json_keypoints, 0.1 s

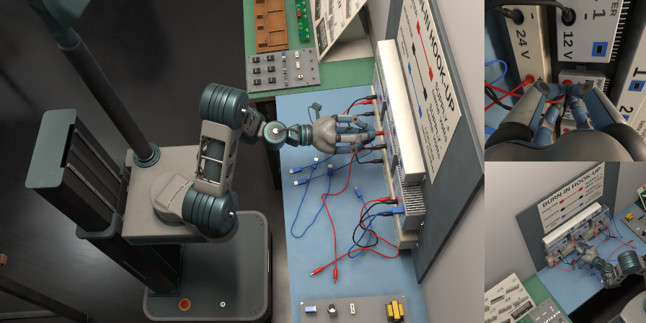R 612 141 184, 98 6 -17, 16 -70 70, 0, tips 0 -9 158, 9 0 158, 0 9 159, -9 0 159. Base. Camera 469 -580 1377, -15 48 -87, 99 3 -16
{"arm": {"points": [494.2, 133.8, 204.4, 610.6, 147.8, 176.8, 613.8, 133.9, 190.7], "thumb": [0.0, -8.9, 157.7], "index": [9.0, 0.0, 158.4], "middle": [0.0, 9.4, 158.5], "ring": [-9.2, 0.0, 158.9]}, "base": [0.0, 0.0, 0.000]}

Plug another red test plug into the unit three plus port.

{"arm": {"points": [497.0, 134.5, 203.4, 613.4, 148.5, 175.7, 616.7, 134.6, 189.6], "thumb": [0.0, 17.6, 138.2], "index": [-31.5, 0.0, 123.9], "middle": [0.0, -31.1, 124.0], "ring": [31.8, 0.0, 123.4]}, "base": [0.2, 0.0, 0.000]}
